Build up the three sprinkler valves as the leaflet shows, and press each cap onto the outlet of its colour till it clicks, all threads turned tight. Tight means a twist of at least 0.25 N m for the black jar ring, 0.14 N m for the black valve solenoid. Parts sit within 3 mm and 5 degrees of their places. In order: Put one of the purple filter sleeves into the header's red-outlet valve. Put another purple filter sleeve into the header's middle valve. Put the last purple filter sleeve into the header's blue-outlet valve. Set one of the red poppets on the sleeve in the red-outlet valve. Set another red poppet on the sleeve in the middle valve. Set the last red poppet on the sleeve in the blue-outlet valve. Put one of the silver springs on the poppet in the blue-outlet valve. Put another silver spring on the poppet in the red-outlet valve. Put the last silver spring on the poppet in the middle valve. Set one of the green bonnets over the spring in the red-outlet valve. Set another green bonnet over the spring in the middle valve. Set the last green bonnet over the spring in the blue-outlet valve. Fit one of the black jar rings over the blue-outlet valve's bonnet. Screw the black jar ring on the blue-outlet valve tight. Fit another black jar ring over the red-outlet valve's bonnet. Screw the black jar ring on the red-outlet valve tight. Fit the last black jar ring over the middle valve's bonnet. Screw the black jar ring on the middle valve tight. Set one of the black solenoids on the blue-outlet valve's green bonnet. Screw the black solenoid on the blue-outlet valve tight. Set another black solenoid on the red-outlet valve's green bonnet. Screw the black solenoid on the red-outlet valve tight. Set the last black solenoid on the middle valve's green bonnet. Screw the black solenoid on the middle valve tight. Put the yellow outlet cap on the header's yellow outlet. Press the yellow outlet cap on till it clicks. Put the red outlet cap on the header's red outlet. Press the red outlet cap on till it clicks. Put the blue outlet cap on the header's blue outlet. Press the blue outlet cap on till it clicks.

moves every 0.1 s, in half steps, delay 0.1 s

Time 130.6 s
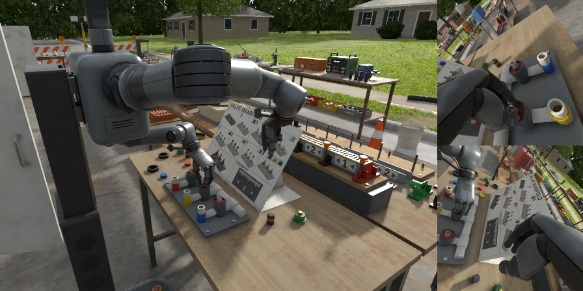C522 R541587454499600500489500599025t517526624i525567624m506567625r487540566e495514363 L483641491499600500417499556011t517468624i525440625m506440625r487458560e380601527

L500500500500498500500t500501500i500499500m500499500
Lt500502500
Lt500502500i500498500m500498500
L500500500500498500500t500502500i500497500m500497500
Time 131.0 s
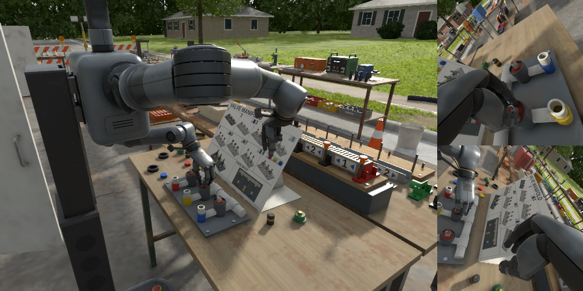C522 R541587454499600500489500599025t517526624i525567624m506567625r487540566e495514363 L483641491499600500417499556014t517470624i525439625m506439625r487458560e379601527

Lt500505500i501494500m500494500r500500501
Lt500510500i501489500m500489500r500501503
Lt500514500i501485500m500485500r500501505
L498496500t500512500i501487500m500487500
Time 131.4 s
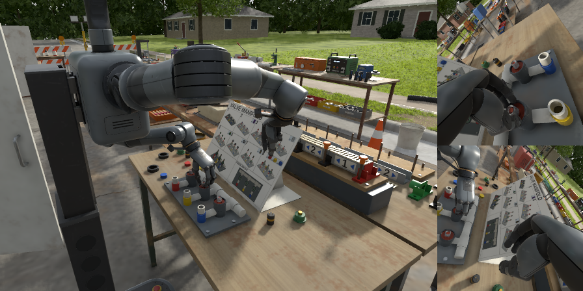C522 R541587454499600500489500599025t517526624i525567624m506567625r487540566e495514363 L483641491499600500416499555034t517479624i526428625m506428625r487459563e379601526

L498476502r500501503
L496454509500502500500
L486448535500500500500r500500501
L476454566500492500500r500500501
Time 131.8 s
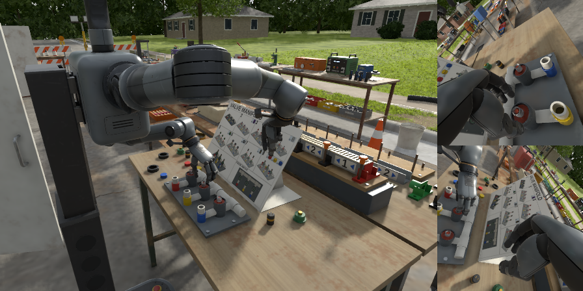C522 R541587453499600500489500599025t517526624i525567624m506567625r487540566e495514363 L482634492500600500417499556049t516486624i527421625m506420625r487460566e380601527

L467474586498486500500
L463494597498484500500e446482518
L464506600500484500500e445480512
L464512600502482500500
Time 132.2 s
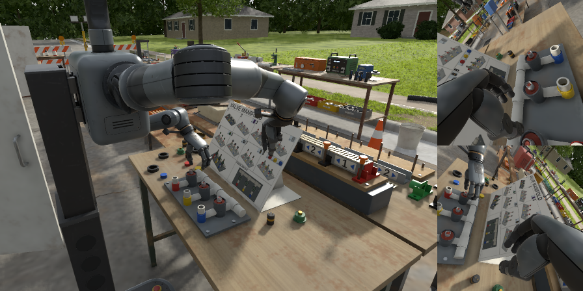C522 R541587454499600500489500599025t517526624i525567624m506567625r487540566e495514363 L474630515500600499411500545050t516486624i527420625m506420625r487460567e367596533

L464512600502480500500
L464512600500480502500
L464512600500478502500
L464512600500476500500
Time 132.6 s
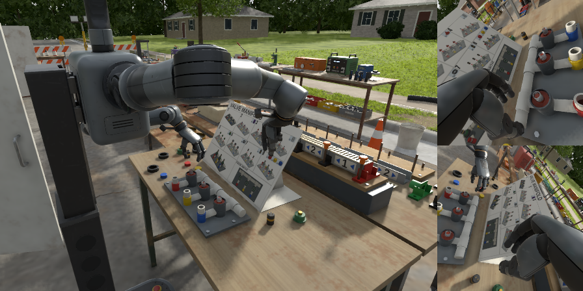C522 R541587454499600500489500599025t517526624i525567624m506567625r487540566e495514363 L467633537499600499405500530050t516486624i527420625m506420625r487460567e357591536

L464512600500476500500e471486497
L466512598502476500500
L466512598502476500500
L464512600500476500500
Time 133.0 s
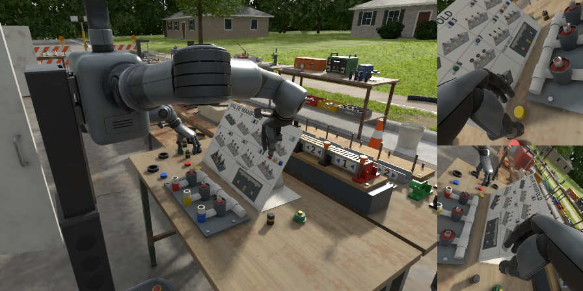C522 R541587454499600500489500599025t517526624i525567624m506567625r487540566e495514363 L459636559500600499401500512050t516486624i527420625m506420625r487460567e351588536

L464512600500476500500
L464512600500476502500
L464512600502478502500
L464512600502478500500
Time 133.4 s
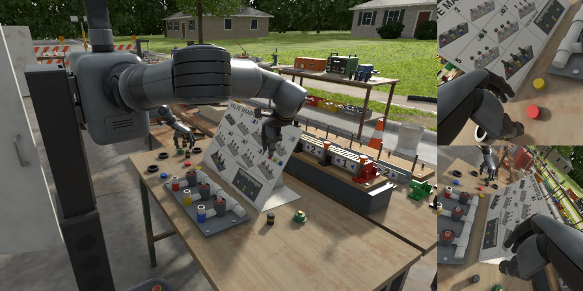C522 R541587454499600500489500599025t517526624i525567624m506567625r487540566e495514363 L451638582499600499400499494050t516486624i527420625m506420625r487460567e350585539

L464512599500480500500
L465510596500480500500e513498516
L470510587502482500500
L473512574502484500500
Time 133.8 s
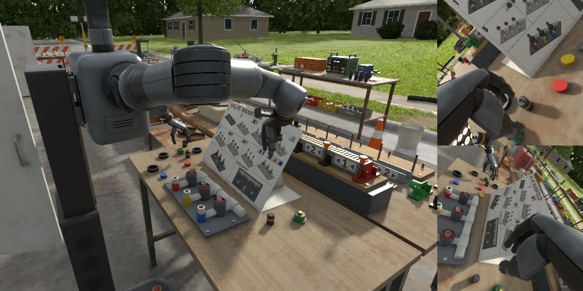C522 R541587454499600500489500599025t517526624i525567624m506567625r487540566e495514363 L444641601500600499402500480050t516486624i527420625m506420625r487460567e352585542

L480516557502486500500
L488520535500488500500
L495512517
L497504505
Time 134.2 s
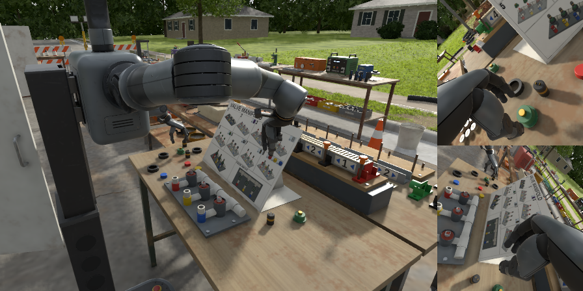C522 R541587454499600500489500599025t517526624i525567624m506567625r487540566e495514363 L440645612500600499404500471050t516486624i527420625m506420625r487460567e355585545

hold
hold
L507516493500498502500
L510534490
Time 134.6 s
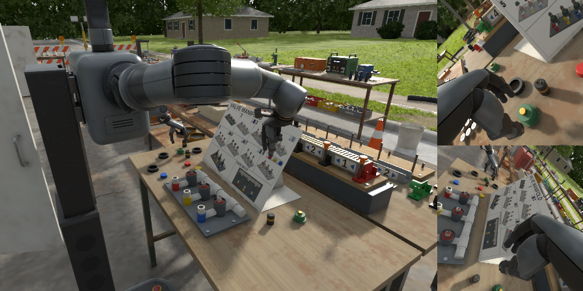C522 R541587454499600500489500599025t517526624i525567624m506567625r487540566e495514363 L440646611499600499404499470050t516486624i527420625m506420625r487460567e355585545

L509542492502500500500
L504544497502500500500
L500540498
L500530500
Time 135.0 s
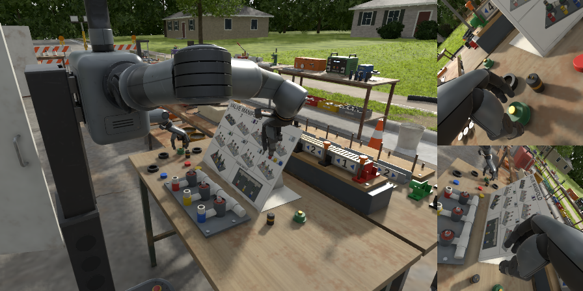C522 R541587454499600500489500599025t517526624i525567624m506567625r487540566e495514363 L441655610499600500405499470050t516486624i527420625m506420625r487460567e358588543

L500516500
hold
hold
Lt500497500i500503500m500504500
Lt500495500i500505500m500506500
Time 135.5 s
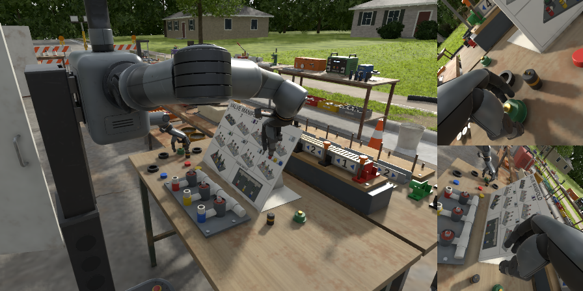C522 R541587454499600500489500599025t517526624i525567624m506567625r487540566e495514363 L441657610499600500404499470049t516486624i526421625m506421625r487460567e359588543

Li499506500
Lt500495500i499506500m500506500
Lt500495500i499506500m500506500
Lt500495500i499506500m500506500
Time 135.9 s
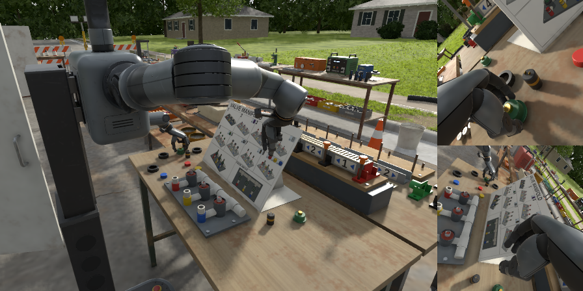C522 R541587454499600500489500599025t517526624i525567624m506567625r487540566e495514363 L441657610499600500404499470036t516480624i526428625m506428625r487460567e359588543

Lt500499499i499507499m500501499
Lt501496499i500502499m500502499
Lt501490498i500503499m500504498r500500498
Lt501485497i500504499m500506498r500500497
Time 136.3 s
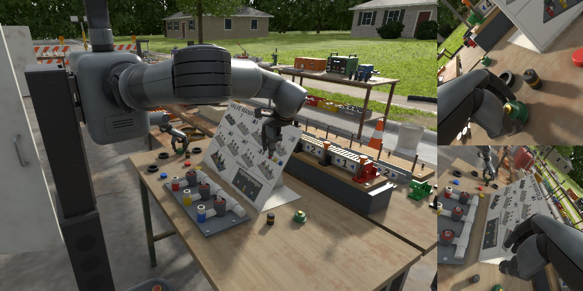C522 R541587454499600500489500599025t517526624i525567624m506567625r487540566e495514363 L441657610499600500404499470033t517480624i526430625m506430625r487460566e359588543

L500496500i500506499
L500476498r500500497
L498454492500502500500r500500497
L498442468500508500500m500507498
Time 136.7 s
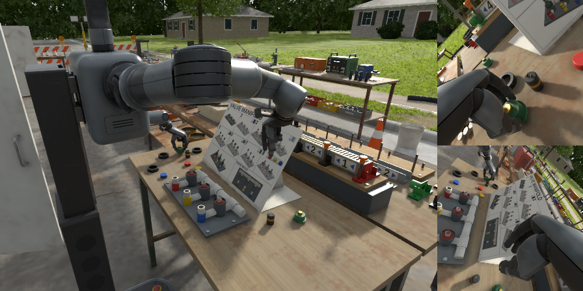C522 R541587454499600500489500599025t517526624i525567624m506567625r487540566e495514363 L441652610499600500404499471032t516479623i526430625m506430624r487460562e357587543

L497438442500512500500r500500497
L495450420500516500500
L494464405500520500500
L499476400498524500500r500499498
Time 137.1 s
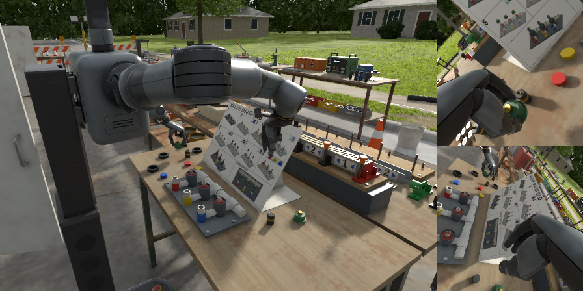C522 R541587454499600500489500599025t517526624i525567624m506567625r487540566e495514363 L440641593500600501402500482032t516479623i526430625m506430624r487460560e347584538

L505484397498524500500e472494469
L511486398498524500500
L515484397500526500500r500499498
L520484401500528500500
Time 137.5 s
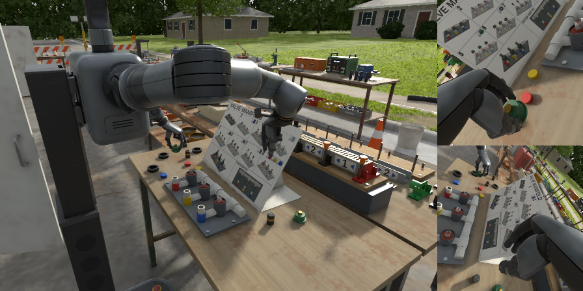C522 R541587454499600500489500599025t517526624i525567624m506567625r487540566e495514363 L443637571500600501400500501032t516479623i526430625m506430624r487459558e341582532

L524484402498528500500
L530484403498528500500
L535486404498528500500e515512501
L539484407498526500500
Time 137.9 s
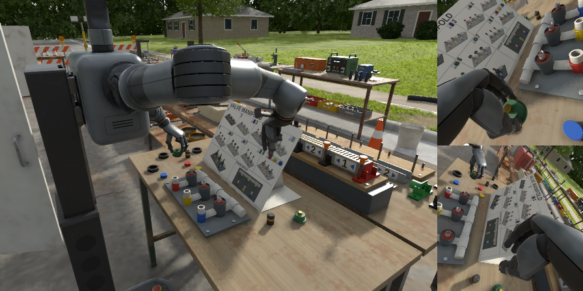C522 R541587454499600500489500599025t517526624i525567624m506567625r487540566e495514363 L449634549500600501403499523032t516479623i526430625m506430624r487458556e342583531

L544484408498526500500
L548484409500526500500
L551484415500524500500
L549486426498520500500e556532508
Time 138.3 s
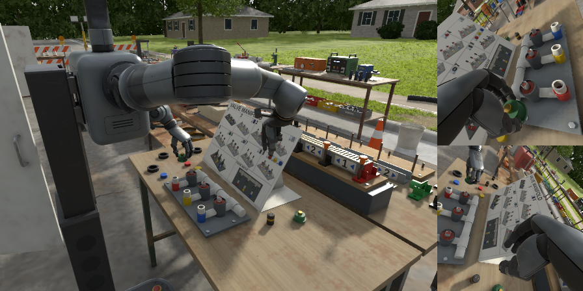C522 R541587454499600500489500599025t517526624i525567624m506567625r487540566e495514363 L459630529499600501409499541032t516479623i526430625m506430624r487458556e351588535

L543492437498520498500e554530504
L532506455500518498500e540518507
L517518474500514500500
L508514488498508500500
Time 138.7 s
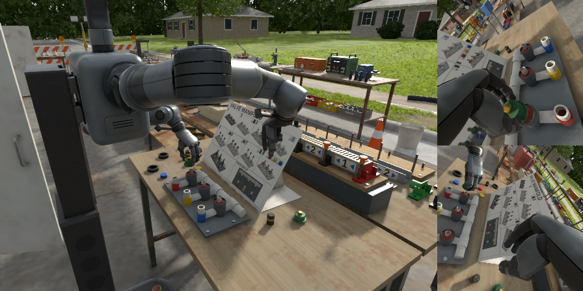C522 R542587453499600500489500599025t517526624i525567624m506567625r487540566e495514363 L467631518499600501415499553032t516479623i526430625m506430624r487458556e360592536

hold
hold
hold
L502508500500500498500
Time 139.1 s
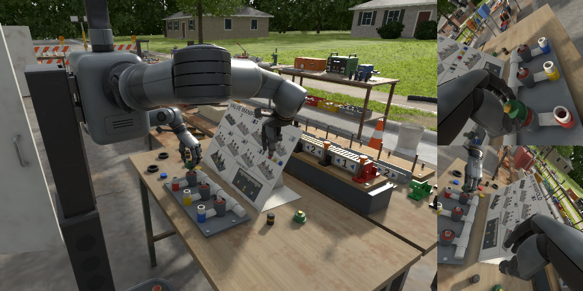C522 R541587454499600500489500599025t517526624i525567624m506567625r487540566e495514363 L467632518499600500416499554032t516479623i526430625m506430624r487458556e361593536

L504516497
L502516498498498498500
L500514500
L500520502
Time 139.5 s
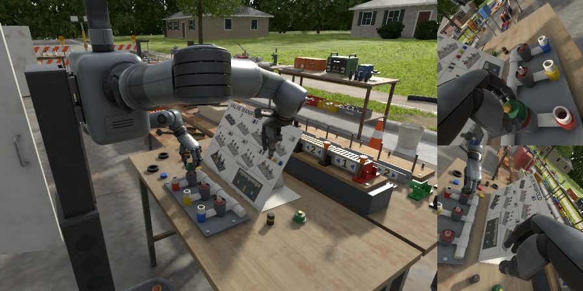C522 R541587454499600500489500599025t517526624i525567624m506567625r487540566e495514363 L467635518500600499415501553032t516479623i526430625m506430624r487458556e360593535

L500526500
L500526500
L500518502
L500510502
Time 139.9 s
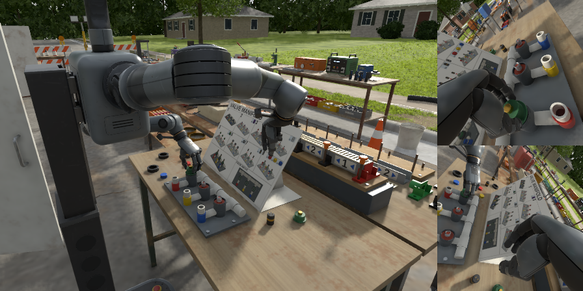C522 R541587454499600500489500599025t517526624i525567624m506567625r487540566e495514363 L467640518500600499415501553032t516479623i526430625m506430624r487458556e360593535

L500502500
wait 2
Lt501494499i500503499m500503499
Lt501500500i500501500m500501500
Lt500501500i500499500m500499500
L500500500500498500500t500501500i500498500m500498500
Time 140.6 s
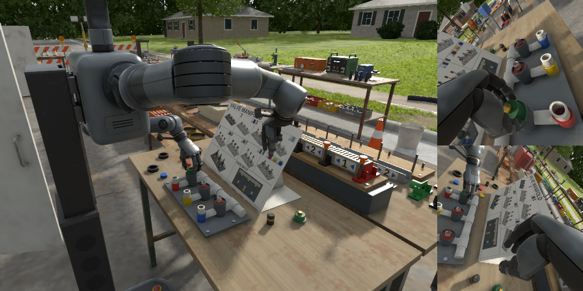C522 R541587454499600500489500599025t517526624i525567624m506567625r487540566e495514363 L468640518501600499415501553034t517480623i526430625m506430625r487458556e360593535

Lt500502500i500497500m500497500
Lt500502500i500497500m500497500
L500500500500498500500t500507500i501491500m500492500r500501504
Lt500505500r500501505
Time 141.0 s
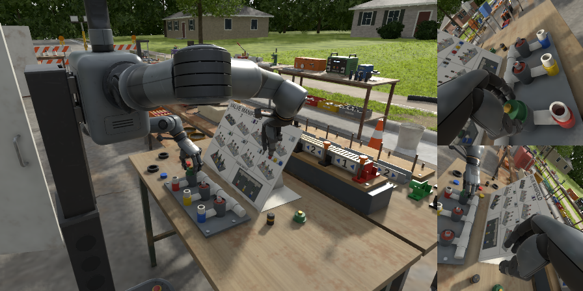C522 R541587454499600500489500599025t517526624i525567624m506567625r487540566e495514363 L468640518500600499415501552039t517482623i526427625m506426625r487458556e360593534

Li501495500r500500506
L500496500r500501506
L500476500500502500500r500501505
L499452506
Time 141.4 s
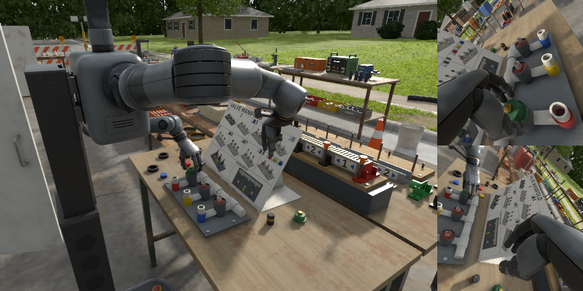C522 R541587454499600500489500599025t517526624i525567624m506567625r487540566e495514363 L467640518500600499415501552050t517486623i527420625m506420625r487459564e360593535

L493446536500498500500r500500502
L489450569500492500500e490486522
L489462594500486500500
L491472603500482500500
